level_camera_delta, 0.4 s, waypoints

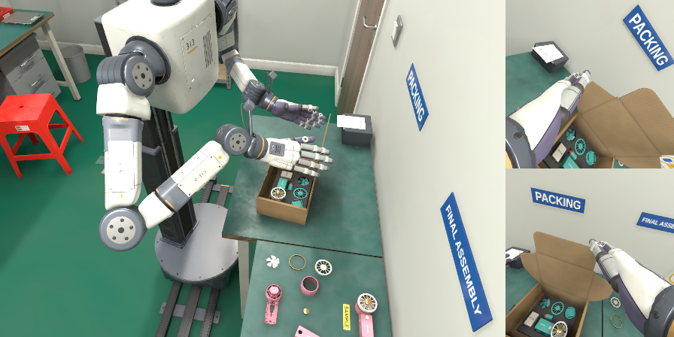R 123 682 672, 36 84 40, 92 -27 -28, 30, tips 56 104 75, 27 144 96, 5 153 102, -17 144 100, -40 123 85. L 183 752 890, 41 24 -88, -85 -24 -47, 29, tips 56 -104 74, 27 -143 97, 4 -153 102, -18 -145 98, -40 -123 85. Base. Camera 965, 0 73 68, 100 -1 0

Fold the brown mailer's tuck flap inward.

R509491542479469480501t500500500i500500500r499503496l500500500 L500500500500500500499t500500501i500499500m500499500r501501501l500500500 B500500500
